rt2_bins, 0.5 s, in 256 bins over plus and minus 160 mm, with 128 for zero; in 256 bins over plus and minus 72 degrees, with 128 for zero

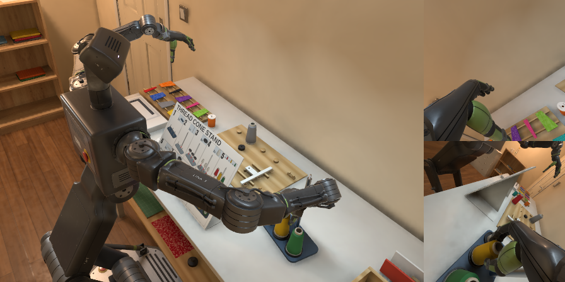R 406 -461 96, 0 0 -100, -10 100 0, 32, tips 16 21 125, 24 68 125, 6 67 125, -10 43 56, -22 42 51. L 542 371 330, 27 0 -96, -96 0 -27, 96, tips 15 12 123, 21 -106 124, 4 -106 125, -13 -107 122, -28 -104 102. Base. Camera -263 -927 1008, 48 63 -61, 81 -59 2

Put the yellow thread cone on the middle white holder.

0 128 128 136 128 128 128 210 128 125 129 129 129 129 128 130 129 128 128 128 128 128 128 129 128 128 128 128 128 0 128 128 128 128 128 128 128 128 128 128 128 128 128 128 128 128 128 128
